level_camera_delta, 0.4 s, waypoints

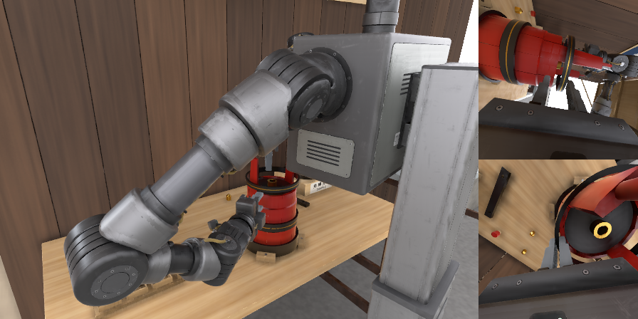R 102 386 976, 0 100 0, 5 -1 -100, 6. L 56 412 764, 37 0 93, 0 -100 0, 32. Base. Camera 631, 0 35 94, 100 0 0

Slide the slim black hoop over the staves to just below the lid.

R500515500500500500494 L500500500 B500500500
